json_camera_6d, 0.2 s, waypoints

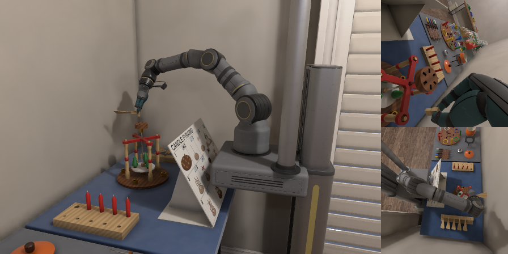R -232 -73 1254, -32 91 28, -12 26 -96, 0, tips 13 31 104, 14 47 105, 5 37 53. Base. Camera 537, 0 -97 -25
{"arm": {"position": [-0.232, -0.073, 1.254], "rotation": [0.942, 0.336, -0.024, -0.116, 0.259, -0.959], "gripper": 0.000, "thumb": [0.013, 0.031, 0.104], "index": [0.014, 0.047, 0.105], "middle": [0.005, 0.037, 0.053]}, "base": [0.000, 0.000, 0.000]}

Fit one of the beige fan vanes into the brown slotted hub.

{"arm": {"position": [-0.232, -0.072, 1.212], "rotation": [0.933, 0.283, 0.222, 0.153, 0.244, -0.957], "gripper": 0.000, "thumb": [0.013, 0.038, 0.102], "index": [0.015, 0.039, 0.102], "middle": [0.005, 0.037, 0.053]}, "base": [0.001, -0.001, 0.000]}
